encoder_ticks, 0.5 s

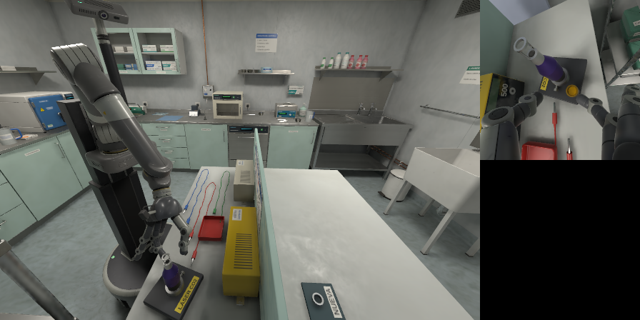R joints 31 38 22 118 -123 33 -113, 655 -200 978, 49 -38 -79, -86 -34 -38, 63, tips 0 -44 176, 30 117 163, 0 42 178, -30 115 165. Torso joints 856. Base. Camera 1028 -416 1506, -42 78 -46, 88 48 1
2400,2486,2302,3387,649,2422,766,63,0,-44,176,30,117,163,0,42,178,-30,115,165,856,0,0,2048

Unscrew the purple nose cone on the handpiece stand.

2479,2482,2436,3349,866,2480,1140,63,0,-44,176,30,125,156,0,41,178,-30,124,158,856,0,0,2048
